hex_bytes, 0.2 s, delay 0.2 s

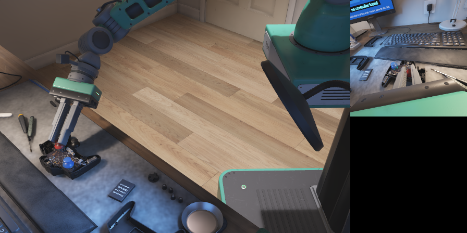R -281 574 654, -28 57 -77, -94 0 34, 16. Camera 630, 0 61 79, 100 1 0

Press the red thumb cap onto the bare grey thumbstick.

7D67FF81C800800800FFF
